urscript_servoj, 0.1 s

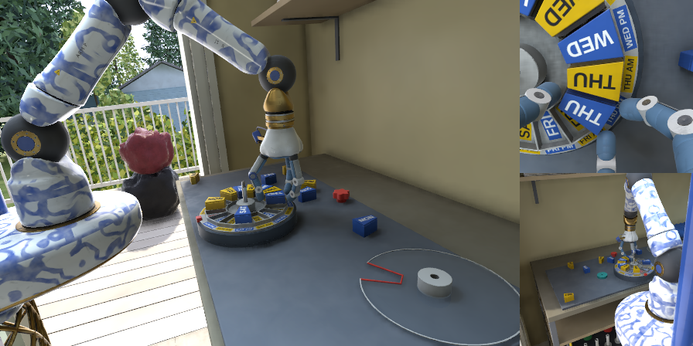R joints 22 37 -20 94 18 54 -16, 463 -284 75, 1 4 -100, 83 -55 -2, 47, tips 0 -52 147, 19 11 146, -18 11 147. Torso joints 489. Base. Camera 44 -768 318, 57 77 -29, 78 -62 -10
servoj([0.3802, 0.6451, -0.3528, 1.6371, 0.3084, 0.9349, -0.2708])
rq_move(170)
set_thumb([0.000, -0.052, 0.147])
set_index([0.019, 0.011, 0.146])
set_middle([-0.018, 0.011, 0.147])
set_torso([0.489])
set_base([0.000, 0.000, 0.0000])

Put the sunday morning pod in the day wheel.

servoj([0.3784, 0.6363, -0.3552, 1.6372, 0.3051, 0.9431, -0.2686])
set_middle([-0.019, 0.011, 0.146])
